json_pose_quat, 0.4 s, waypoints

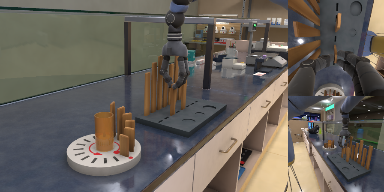R 630 -145 164, -5 1 -100, -99 11 5, 5, tips 0 -15 176, 15 12 178, -15 12 178. Base. Camera 222 863 423, 46 -84 -28, -87 -49 2
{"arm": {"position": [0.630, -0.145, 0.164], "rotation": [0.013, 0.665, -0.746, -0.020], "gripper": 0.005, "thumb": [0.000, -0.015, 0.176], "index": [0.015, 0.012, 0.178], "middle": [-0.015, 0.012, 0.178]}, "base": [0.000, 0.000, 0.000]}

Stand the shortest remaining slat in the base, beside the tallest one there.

{"arm": {"position": [0.631, -0.145, 0.172], "gripper": 0.000, "thumb": [0.000, -0.004, 0.172], "index": [0.015, 0.006, 0.175], "middle": [-0.015, 0.002, 0.175]}}
